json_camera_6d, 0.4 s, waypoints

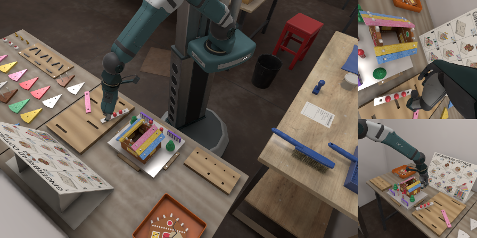R -277 -41 1016, -17 20 97, -28 93 -24, 20, tips 17 23 106, 17 72 108, 7 44 74. Base. Camera 941, 7 -61 -79
{"arm": {"position": [-0.277, -0.041, 1.016], "rotation": [0.944, 0.315, 0.100, -0.284, 0.928, -0.242], "gripper": 0.020, "thumb": [0.017, 0.023, 0.106], "index": [0.017, 0.072, 0.108], "middle": [0.007, 0.044, 0.074]}, "base": [0.000, 0.000, 0.000]}

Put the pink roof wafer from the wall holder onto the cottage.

{"arm": {"position": [-0.343, -0.065, 1.074], "rotation": [0.768, 0.616, -0.176, -0.637, 0.708, -0.304], "gripper": 0.020, "thumb": [0.017, 0.023, 0.106], "index": [0.016, 0.072, 0.108], "middle": [0.007, 0.044, 0.074]}, "base": [0.000, 0.000, 0.000]}
